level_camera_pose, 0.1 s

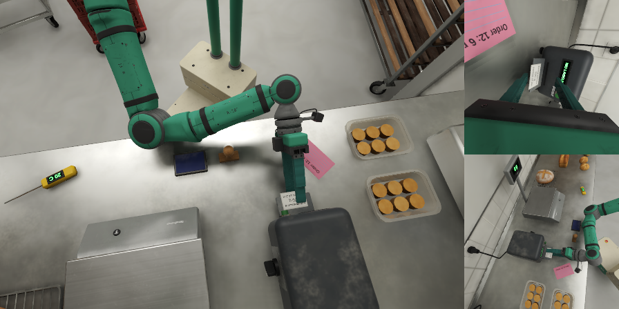R 174 656 127, 14 50 -85, 8 -86 -50, 73. Camera 1617, 0 94 34, 100 0 0
R543664282514550415508414450073

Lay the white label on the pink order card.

R544664281514550415508413451073
